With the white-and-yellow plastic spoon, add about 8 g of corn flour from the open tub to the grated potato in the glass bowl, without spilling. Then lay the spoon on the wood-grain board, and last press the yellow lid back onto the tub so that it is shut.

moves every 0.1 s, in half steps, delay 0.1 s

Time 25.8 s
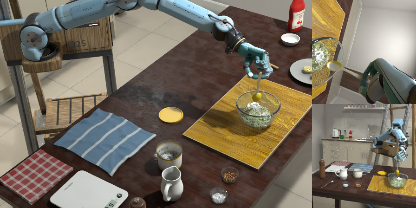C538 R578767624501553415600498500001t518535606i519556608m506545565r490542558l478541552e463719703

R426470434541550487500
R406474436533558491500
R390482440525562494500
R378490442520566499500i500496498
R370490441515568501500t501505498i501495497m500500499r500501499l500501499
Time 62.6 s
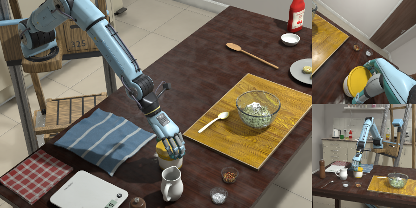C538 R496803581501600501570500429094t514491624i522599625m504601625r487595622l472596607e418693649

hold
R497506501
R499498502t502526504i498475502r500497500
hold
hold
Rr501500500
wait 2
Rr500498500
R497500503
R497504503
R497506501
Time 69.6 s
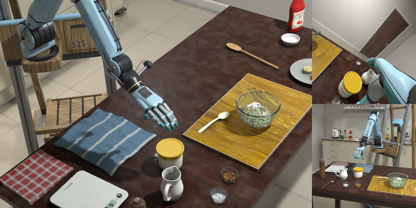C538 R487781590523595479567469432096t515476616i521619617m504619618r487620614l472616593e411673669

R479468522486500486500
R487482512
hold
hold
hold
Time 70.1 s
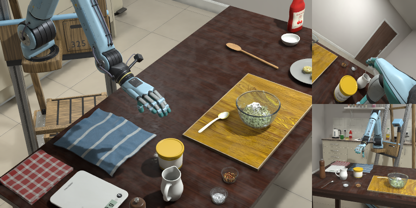C538 R483775594532590470563456436096t515476616i521619617m504619618r487620614l472616593e409669675

hold
hold
hold
hold
hold
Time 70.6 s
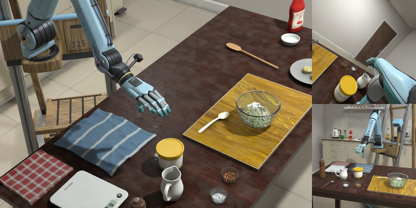C538 R483775594532590470563456436096t515476616i521619617m504619618r487620614l472616593e409669675

hold
hold
hold
hold
hold
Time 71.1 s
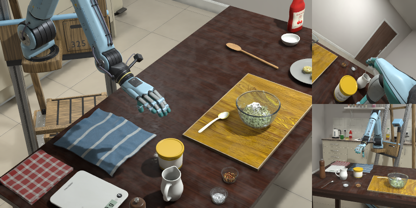C538 R483775594532590470563456436096t515476616i521619617m504619618r487620614l472616593e409669675

done
